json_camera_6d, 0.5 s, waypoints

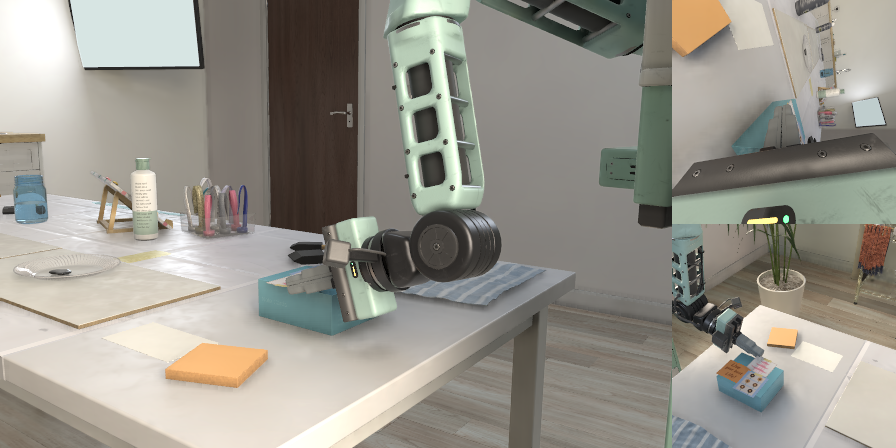R -46 74 802, -76 24 60, -23 -97 9, 0. Camera 270, 0 -99 -17
{"arm": {"position": [-0.046, 0.074, 0.802], "rotation": [-0.607, 0.070, -0.792, -0.229, -0.969, 0.089], "gripper": 0.000}}

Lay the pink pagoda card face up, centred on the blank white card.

{"arm": {"position": [-0.048, 0.066, 0.802], "rotation": [-0.612, 0.127, -0.780, -0.361, -0.923, 0.133], "gripper": 0.000}}
